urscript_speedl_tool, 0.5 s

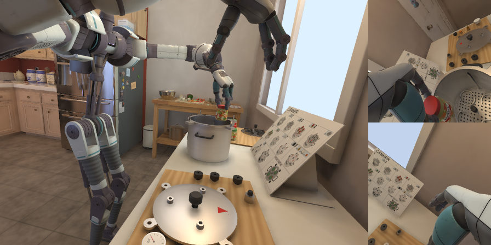R 133 -55 440, -1 100 0, 100 1 -9, 119, tips 21 -14 152, 34 129 154, 9 130 155. L 198 105 852, 15 99 7, -44 0 90, 25, tips 21 -25 153, 23 -86 155, 9 -55 79. Base. Camera 1213, 2 24 97, 100 -8 0

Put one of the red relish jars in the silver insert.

speedl(in_tool([0.000, 0.000, 0.000, 0.00, 0.00, 0.00]), a=5) # right
rq_move(0) # right
set_thumb([0.000, 0.000, 0.000]) # right
set_index([0.000, 0.000, 0.000]) # right
set_middle([0.000, 0.000, 0.000]) # right
speedl(in_tool([0.027, -0.001, 0.161, 0.00, 0.01, 0.00]), a=5) # left
rq_move(234) # left
set_thumb([0.000, 0.000, 0.000]) # left
set_index([0.000, 0.000, 0.000]) # left
set_middle([0.000, 0.000, 0.000]) # left
set_base([0.000, 0.000, 0.000])
